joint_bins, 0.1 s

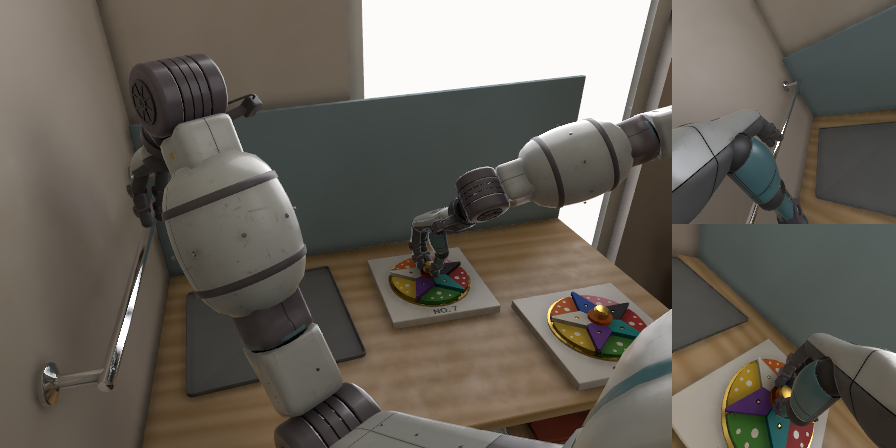R joints 71 76 -87 116 33 -59 82, 590 -429 72, 2 0 -100, 93 -36 1, 18, tips 22 38 153, 33 74 155, 8 79 155. L joints 54 -10 -6 106 -10 -115 3, 723 70 360, 0 0 -100, -100 0 0, 119, tips 21 14 152, 30 -130 154, 6 -130 154. Torso joints 561. Base. Camera 104 377 723, 60 -63 -50, -74 -67 -5

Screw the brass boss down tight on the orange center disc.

127 118 132 124 134 97 160 7 128 128 128 128 128 128 128 128 128 128 128 128 128 128 128 128 255 128 128 128 128 128 128 128 128 128 128 128 128 128
